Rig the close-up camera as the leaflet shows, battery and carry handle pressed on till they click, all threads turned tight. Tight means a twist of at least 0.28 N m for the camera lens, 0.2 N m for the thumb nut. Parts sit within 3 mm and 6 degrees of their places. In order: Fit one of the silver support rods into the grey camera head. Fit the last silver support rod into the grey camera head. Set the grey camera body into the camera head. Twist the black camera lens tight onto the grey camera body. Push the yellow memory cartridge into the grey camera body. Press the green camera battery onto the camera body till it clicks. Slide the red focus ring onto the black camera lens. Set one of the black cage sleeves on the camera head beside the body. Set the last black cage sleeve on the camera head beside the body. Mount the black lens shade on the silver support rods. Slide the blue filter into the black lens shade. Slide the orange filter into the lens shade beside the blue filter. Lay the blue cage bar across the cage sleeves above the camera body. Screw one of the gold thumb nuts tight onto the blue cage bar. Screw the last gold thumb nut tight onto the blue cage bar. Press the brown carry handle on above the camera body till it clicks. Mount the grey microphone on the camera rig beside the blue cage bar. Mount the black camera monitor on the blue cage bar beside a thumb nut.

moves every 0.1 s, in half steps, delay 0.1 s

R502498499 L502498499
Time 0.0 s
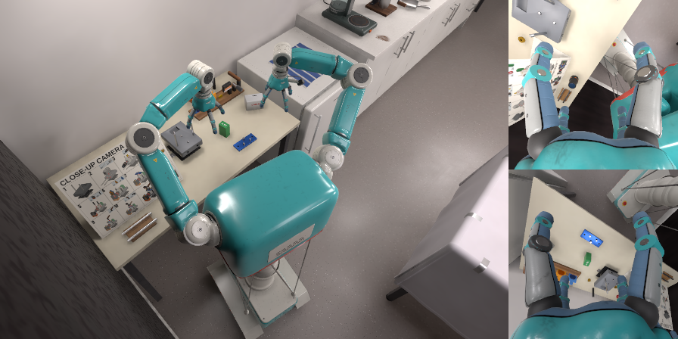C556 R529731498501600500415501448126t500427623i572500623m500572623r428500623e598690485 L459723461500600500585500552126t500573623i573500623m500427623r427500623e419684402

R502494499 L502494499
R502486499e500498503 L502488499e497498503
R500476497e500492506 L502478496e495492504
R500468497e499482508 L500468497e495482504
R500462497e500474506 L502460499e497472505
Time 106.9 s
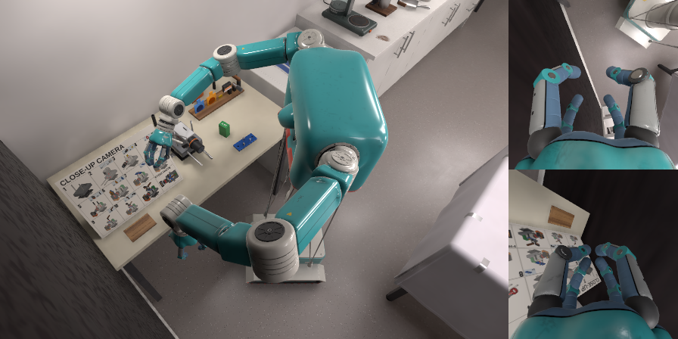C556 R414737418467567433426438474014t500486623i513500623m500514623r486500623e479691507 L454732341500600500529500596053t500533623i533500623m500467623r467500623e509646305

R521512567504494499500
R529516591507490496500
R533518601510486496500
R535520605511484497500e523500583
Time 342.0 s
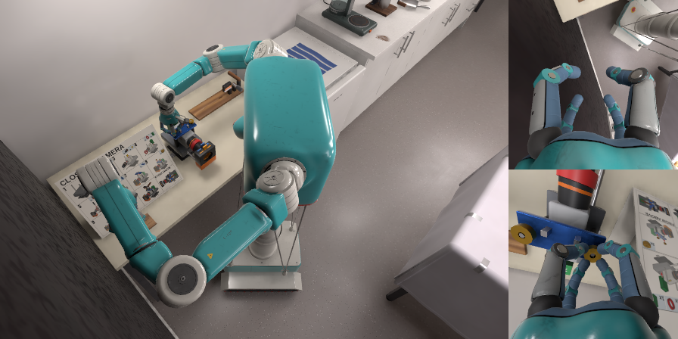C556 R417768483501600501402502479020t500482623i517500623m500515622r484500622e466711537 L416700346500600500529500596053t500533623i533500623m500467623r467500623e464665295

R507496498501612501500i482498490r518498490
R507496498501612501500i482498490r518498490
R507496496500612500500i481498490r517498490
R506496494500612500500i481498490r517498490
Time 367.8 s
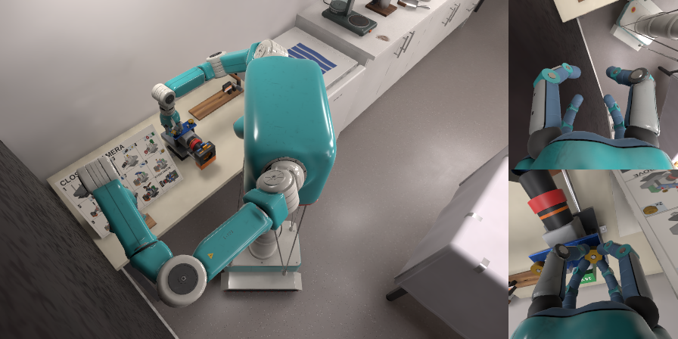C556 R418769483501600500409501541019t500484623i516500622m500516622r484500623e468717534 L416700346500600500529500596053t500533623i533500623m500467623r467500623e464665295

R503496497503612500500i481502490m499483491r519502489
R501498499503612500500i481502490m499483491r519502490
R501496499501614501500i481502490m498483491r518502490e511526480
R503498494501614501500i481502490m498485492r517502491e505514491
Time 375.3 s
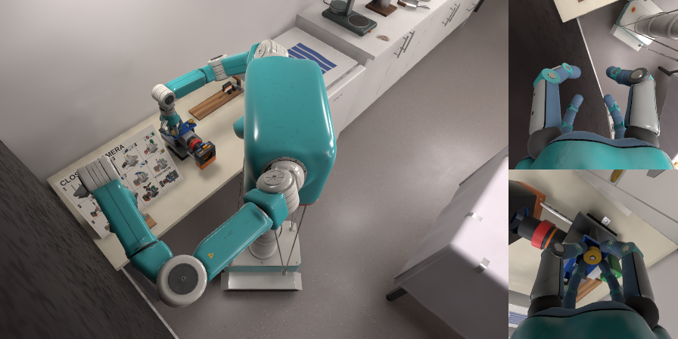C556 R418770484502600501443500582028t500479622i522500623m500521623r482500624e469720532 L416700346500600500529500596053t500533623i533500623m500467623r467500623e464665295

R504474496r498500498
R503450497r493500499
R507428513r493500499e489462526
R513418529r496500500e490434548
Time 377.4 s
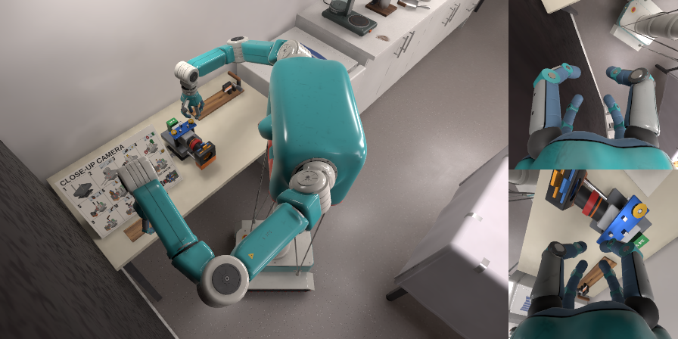C556 R441749491501600501443500582030t500478623i522500623m500521623r478500623e488705544 L436700346500600500529500596053t500533623i533500623m500467623r467500623e483665295

hold
hold
hold
hold
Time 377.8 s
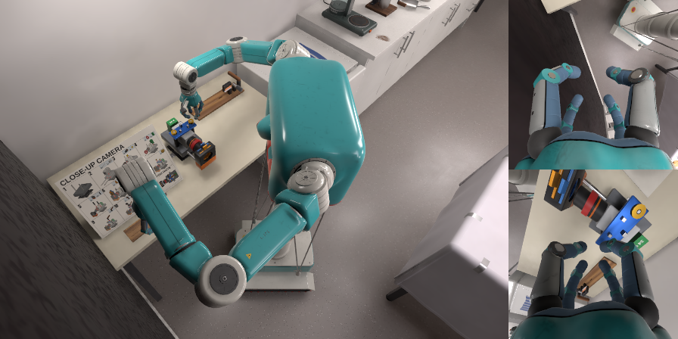C556 R441749491501600501443500582030t500478623i522500623m500521623r478500623e488705544 L436700346500600500529500596053t500533623i533500623m500467623r467500623e483665295

hold
hold
hold
R515504531500502500500t500496500i504500500m500504500r496500500
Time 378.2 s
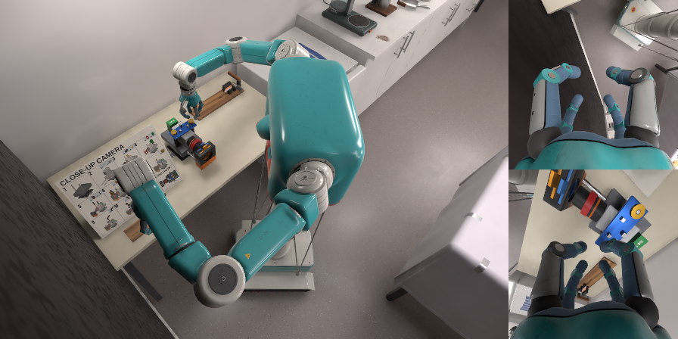C556 R440749491502600501443500582030t500478623i522500623m500521623r478500623e488705544 L435700346500600500529500596053t500533623i533500623m500467623r467500623e483665295

R524512565500506500500t500490500i510500500m500510500r490500500
R535516588500510500500
R540518600500510500500
R540518602500512500500
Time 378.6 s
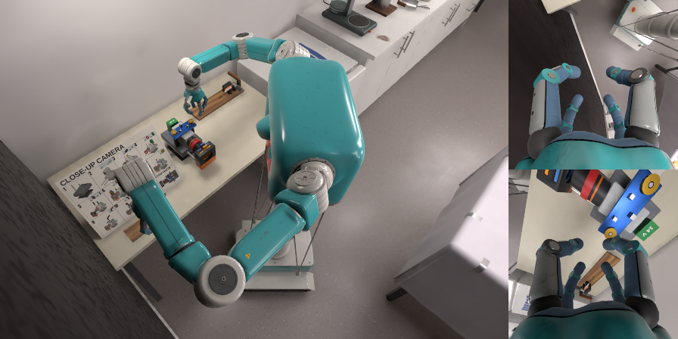C556 R446752505502600501447500585047t500470623i530500623m500530623r470500623e501703555 L435700346500600500529500596053t500533623i533500623m500467623r467500623e483665295

R541518602500514500500
R541520602500516500500
R541520602500516500500
R541520602500516500500
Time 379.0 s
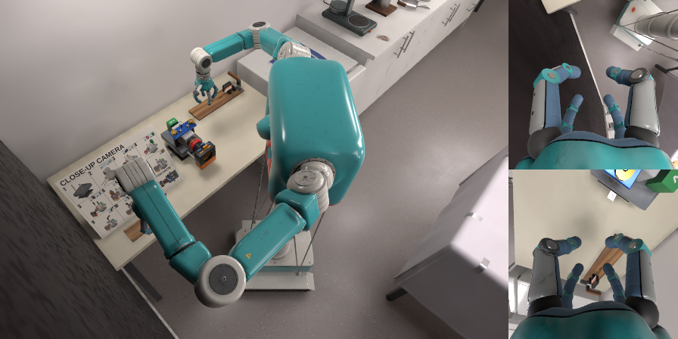C556 R453756525502600500455501589049t500469623i531500623m500531623r469500623e514698562 L435700346500600500529500596053t500533623i533500623m500467623r467500623e483665295

R541520602500518500500
R539520601500518500500
R539520604501518499500
R539520604501518499500
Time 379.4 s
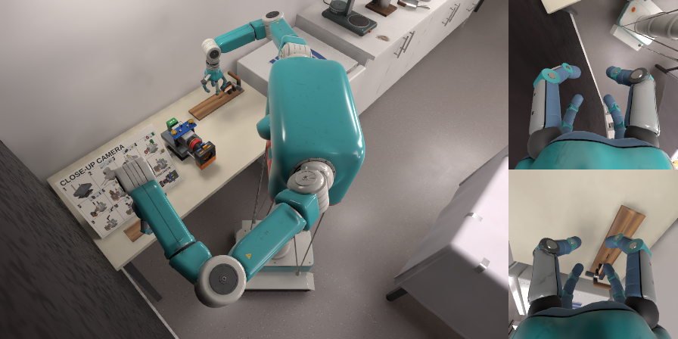C556 R461761547502600500467501594049t500469623i532500623m500531623r469500623e527689568 L436700346500600500529500596053t500533623i533500623m500467623r467500623e483665295

R541522602500518500500e534466508
R539522601500518500500e528474505
R541524602500518500500
R539526601500516500500
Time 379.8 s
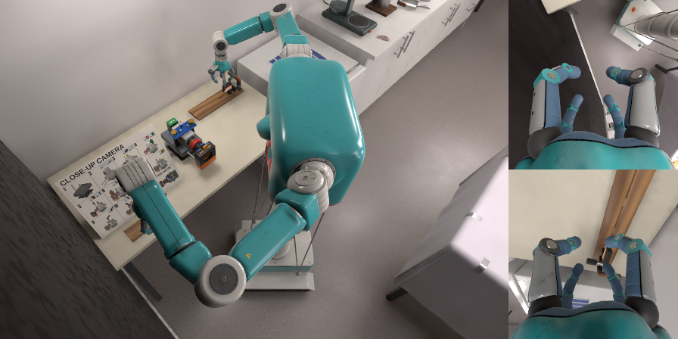C556 R471766571503600499481501598049t500469623i532500623m500531623r469500623e536683570 L436700346500600500529500596053t500533623i533500623m500467623r467500623e483665295

R539528601500516500500
R539530601500514500500
R539534598503514500500
R536540595503512500500
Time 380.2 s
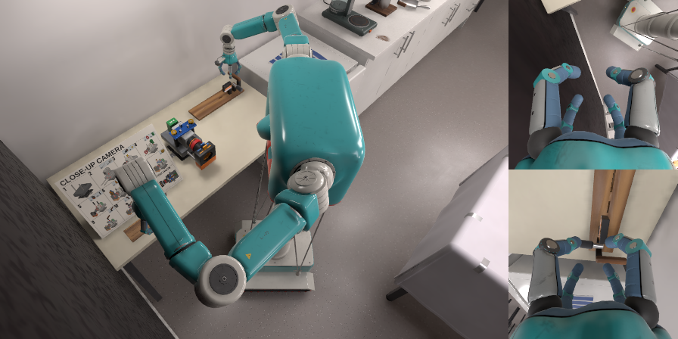C556 R478772591503600499491502600049t500469623i532500623m500531623r469500623e538686569 L436700346500600500529500596053t500533623i533500623m500467623r467500623e483665295

R533546587500510500500
R524552556500506500500
R515550528
R506530511
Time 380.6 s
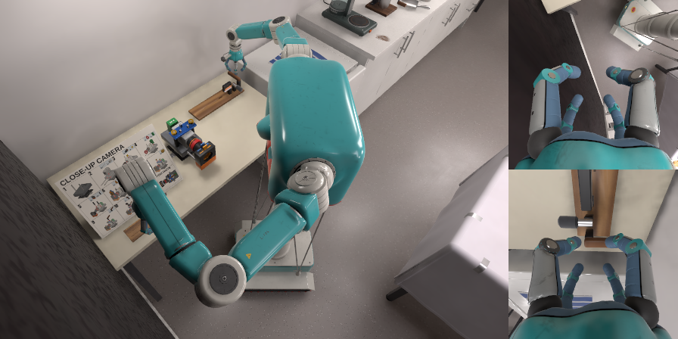C556 R485782608503600498498502600049t500469623i532500623m500531623r469500623e534697567 L436700346500600500529500596053t500533623i533500623m500467623r467500623e483665295

R502508504
hold
hold
hold
hold
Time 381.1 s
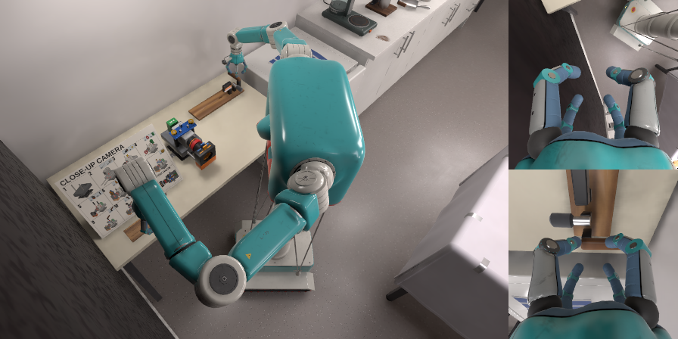C556 R485786609503600499498501600049t500469623i532500623m500531623r469500623e532701566 L435700346500600500529500596053t500533623i533500623m500467623r467500623e483665295

R500498500500502500500
hold
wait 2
R501518501
R503538503499500499500
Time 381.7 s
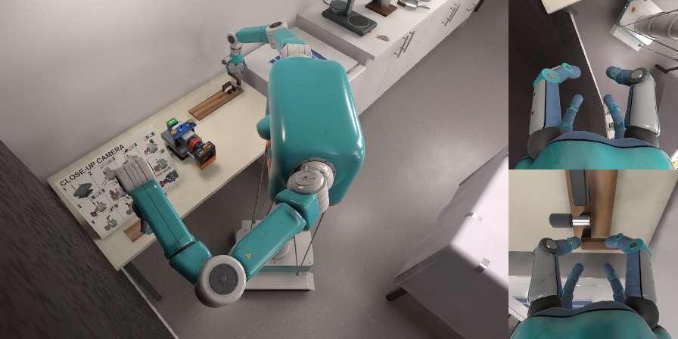C556 R485787609503600499499501600049t500469623i532500623m500531623r469500623e531701566 L435700346500600500529500596053t500533623i533500623m500467623r467500623e483665295

R504546501
R503540500
R501524499
hold
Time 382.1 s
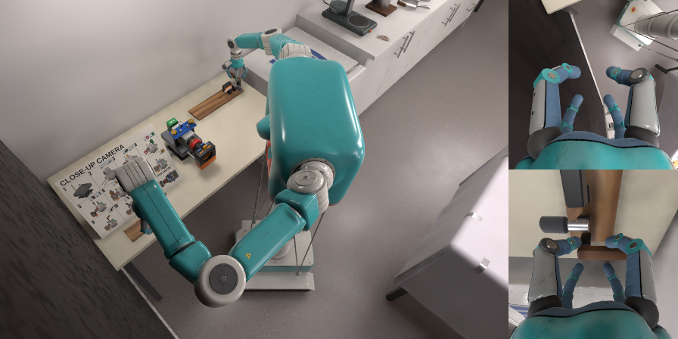C556 R486795609504600498499502600049t500469623i532500623m500531623r469500623e526708562 L435700346500600500529500596053t500533623i533500623m500467623r467500623e483665295

hold
hold
Rt500505500i495500500m500495500r505500500
hold
Rt500505500i495500500m500495500
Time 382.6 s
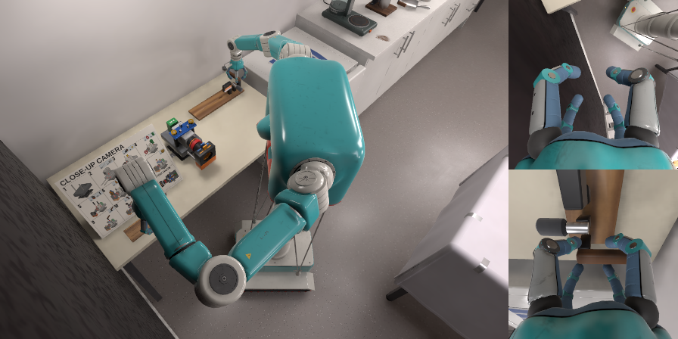C556 R486796609504600499499502600048t500470623i531500623m500531623r469500623e525708561 L435700346500600500529500596053t500533623i533500623m500467623r467500623e483665295

Rt500505500i495500500m500495500r505500500
Rt500505500i495500500m500495500r505500500
Rt500505500i495500500m500495500r505500500
Rt500505500i495500500m500495500r505500500
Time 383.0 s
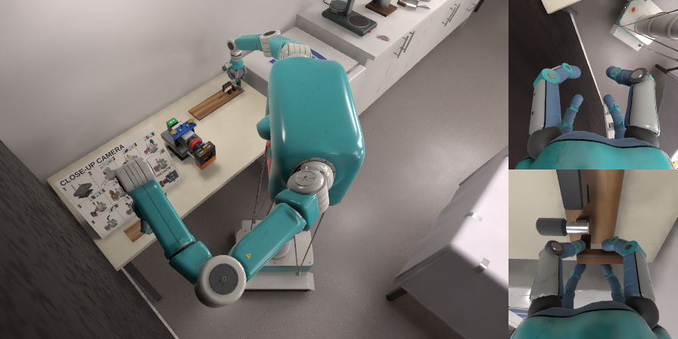C556 R486796609504600499499502600034t500477623i525500623m500524623r475500623e525708561 L436700346500600500529500596053t500533623i533500623m500467623r467500623e483665295

Rt500505500i495500500m500495500r505500500
Rt500500499i494500500m500499500r501500500
Rt500517491i477500487m500476487r523500488
Rt500531478i460500466m500459466r541500467
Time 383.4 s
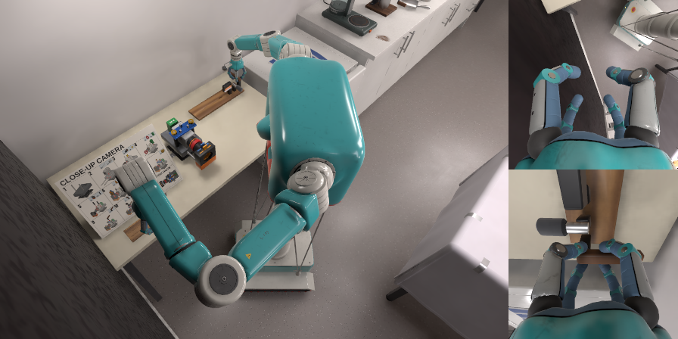C556 R486796609504600499499501600028t500480623i520500624m500521624r479500624e525708561 L436700346500600500529500596053t500533623i533500623m500467623r467500623e483665295

Rt500538466i454500446m500453446r547500447
Rt500536468i455500448r546500449
Rm500454447
Rt500535469
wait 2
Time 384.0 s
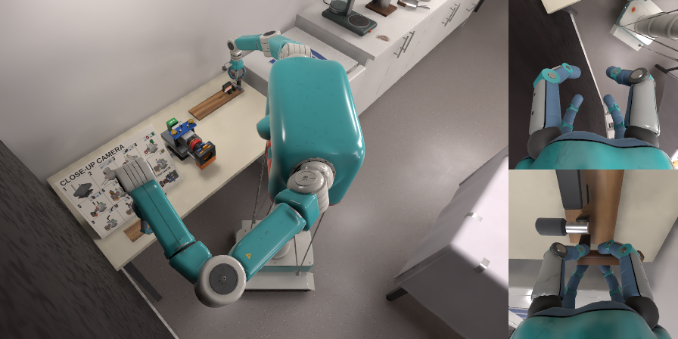C556 R486796609504600499499501600022t500483621i518500623m500519623r481500622e525708561 L435700346500600500529500596053t500533623i533500623m500467623r467500623e483665295

R501474501
R500450500
R498428493
R493418482t500534471
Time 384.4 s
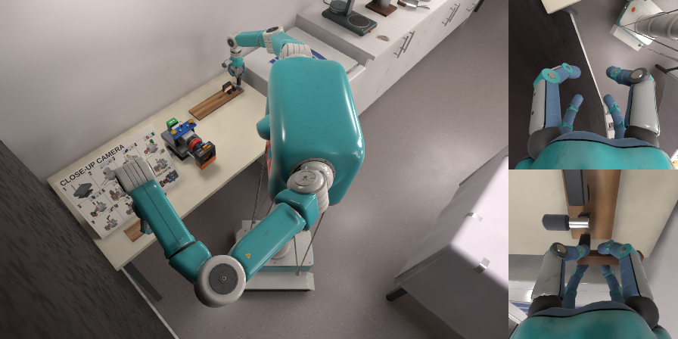C556 R485790609504600499499501600022t500484621i518500622m500519623r481500622e528705563 L435700346500600500529500596053t500533623i533500623m500467623r467500623e483665295

R482412466
R475414451e525422521
R466422434e517428514
R460432426t500534470
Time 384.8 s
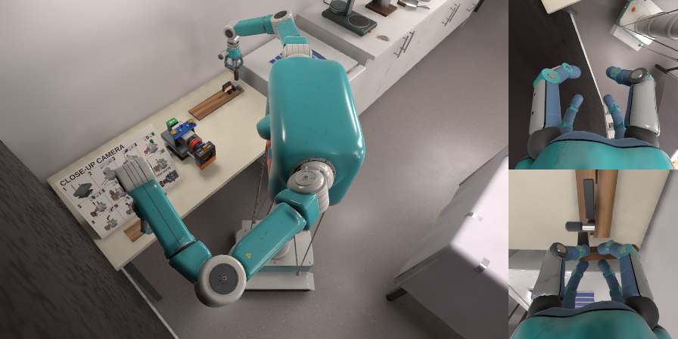C556 R481772601504600499499501600022t500484621i518500623m500519623r481500622e536690569 L436700346500600500529500596053t500533623i533500623m500467623r467500623e483665295

R456442419
R454448418501498501500
R453456413
R451460412
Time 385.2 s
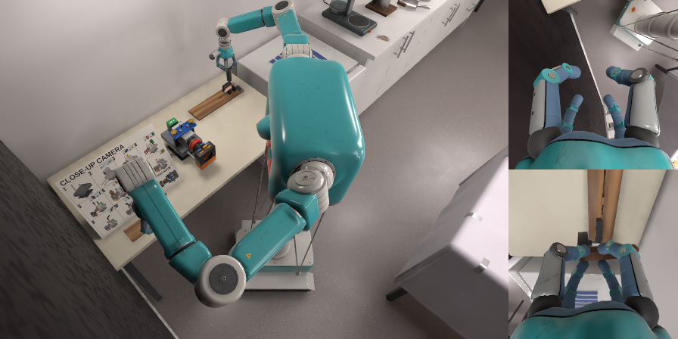C556 R471761584503600500499500600022t500484621i518500623m500519623r481500622e536680570 L435700346500600500529500596053t500533623i533500623m500467623r467500623e483665295

R450464411499500501500
R450468411
R451472409
R451474409
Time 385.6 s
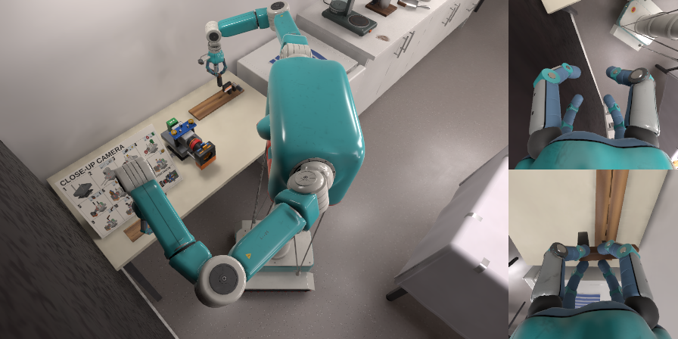C556 R459753562502600500499500600022t500484621i518500623m500519623r481500622e528683569 L436700346500600500529500596053t500533623i533500623m500467623r467500623e483665295

R450476408
R447476408501500501500
R448478409
R450480408
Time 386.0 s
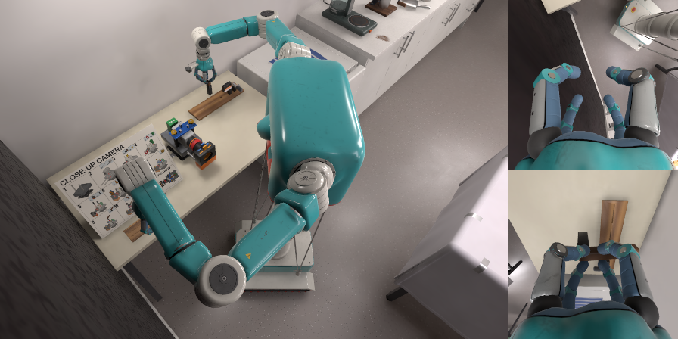C556 R449749545502600501499499600022t500484621i518500623m500519623r481500622e519689566 L435700346500600500529500596053t500533623i533500623m500467623r467500623e483665295

R450480408
R450480408500498503500
R450482408
R450486408
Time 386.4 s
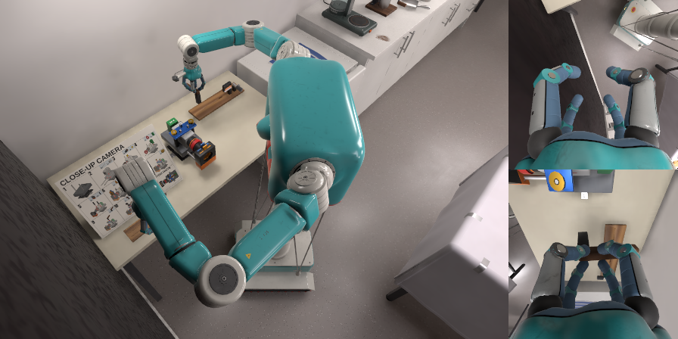C556 R436745523501600501498499600022t500484621i518500622m500519623r481500622e500697556 L435700346500600500529500596053t500533623i533500623m500467623r467500623e483665295

R448488406
R450492408
R453502413
R460514426501500501500
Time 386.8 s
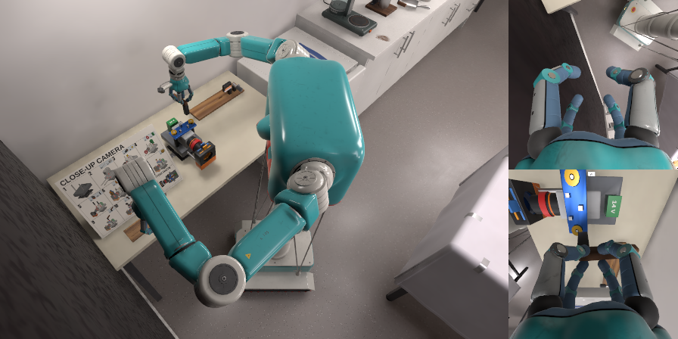C556 R427744505501600501498499600022t500484621i518500622m500519623r481500622e488700546 L435700346500600500529500596053t500533623i533500623m500467623r467500623e483665295

R475526451
R490530476
R498520493
hold
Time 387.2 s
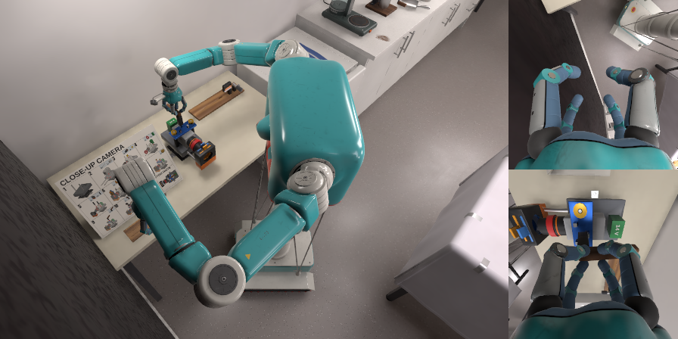C556 R421750496500600502498498600022t500484621i518500622m500519623r481500622e480704537 L435700346500600500529500596053t500533623i533500623m500467623r467500623e483665295

hold
hold
hold
R501496501503502500500
R503496500507502501500
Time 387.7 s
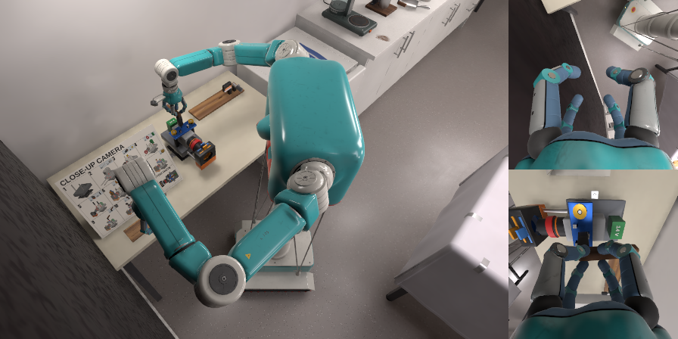C556 R421751496500600502498498600022t500484621i518500622m500519623r481500622e480704537 L435700346500600500529500596053t500533623i533500623m500467623r467500623e483665295

R501494499509500503500
R501494499509500503500
R501494499509502503500
R503494500507502501500
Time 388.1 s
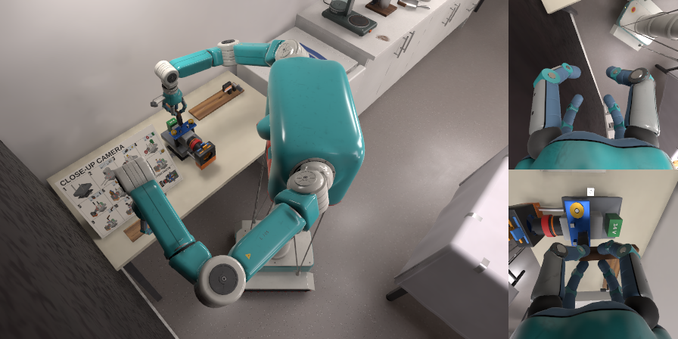C556 R421750496499600508499492600022t500484621i518500622m500519623r481500622e480704536 L435700346500600500529500596053t500533623i533500623m500467623r467500623e483665295

R503494500508500500500
R501496501508500500500
hold
R503496500501502501500
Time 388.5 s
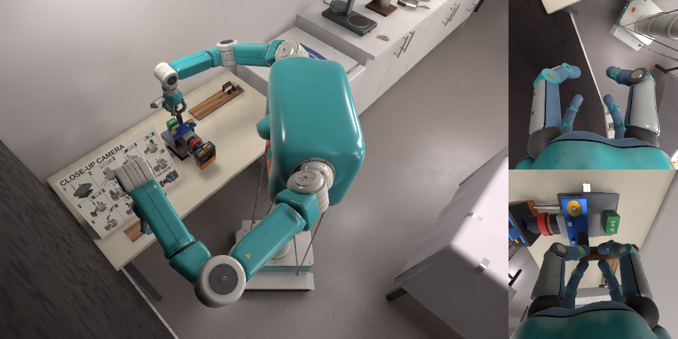C556 R421750496499599513500487599022t500484621i518500622m500519623r481500622e478703535 L435700346500600500529500596053t500533623i533500623m500467623r467500623e483665295

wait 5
R503498500
hold
hold
hold
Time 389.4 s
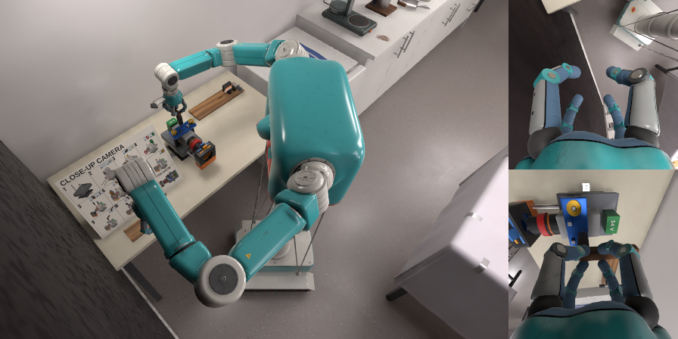C556 R421750496498599514501486599022t500484621i518500622m500519623r481500622e478703535 L435700346500600500529500596053t500533623i533500623m500467623r467500623e483665295

R501500499500498500500
R501504499501496501500
R501508499
R501508499e500498500
R503506500
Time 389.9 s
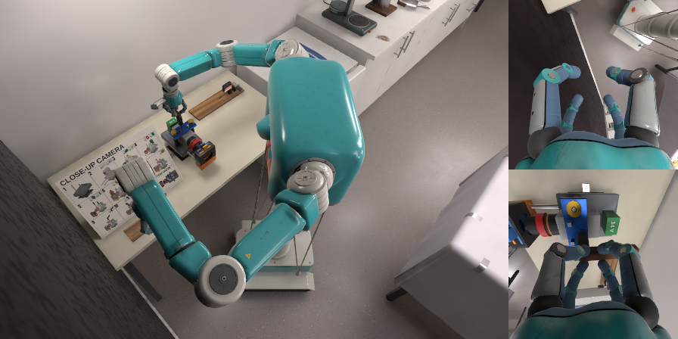C556 R421751496497599514499486599022t500484621i518500622m500519623r481500622e479704534 L435700346500600500529500596053t500533623i533500623m500467623r467500623e483665295

hold
hold
hold
R501506501
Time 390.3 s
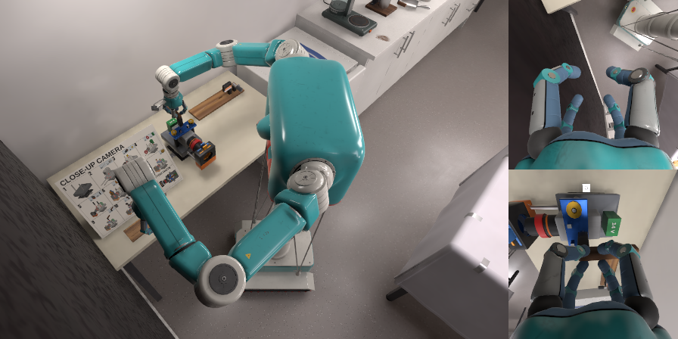C556 R421752496497599514499486599022t500484621i518500622m500519623r481500622e479703535 L435700346500600500529500596053t500533623i533500623m500467623r467500623e483665295

R501516501
R501518499
R501516499
R503514500
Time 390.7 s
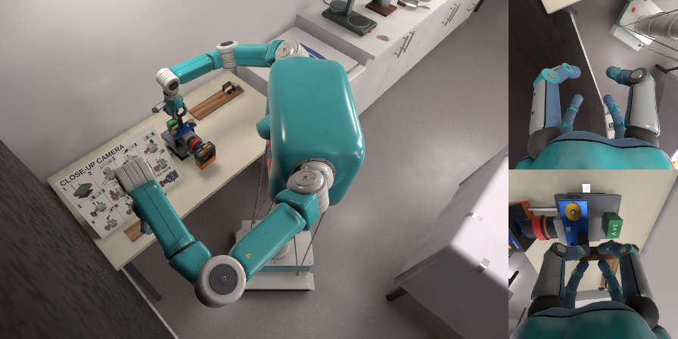C556 R421755496497599514499486599022t500484621i518500622m500519623r481500622e479704534 L435700346500600500529500596053t500533623i533500623m500467623r467500623e483665295

R503518500
R503524500
R501528501
R501530501
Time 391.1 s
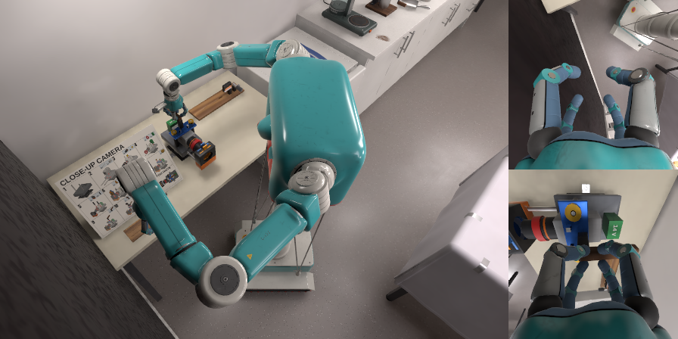C556 R421756496497599514499486599022t500484620i518500622m500519623r480500622e479705534 L436700346500600500529500596053t500533623i533500623m500467623r467500623e483665295

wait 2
R501522501
R501512501
R501506501
R501500501
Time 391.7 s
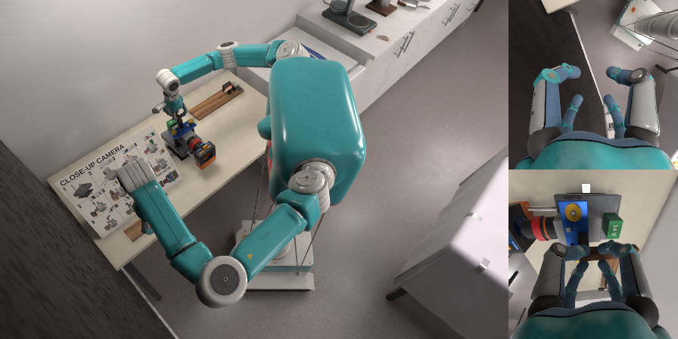C556 R421756496497599514499486599022t500484621i518500622m500519623r481500622e479705534 L436700346500600500529500596053t500533623i533500623m500467623r467500623e483665295

R501494501
R501490501
R501488501
hold
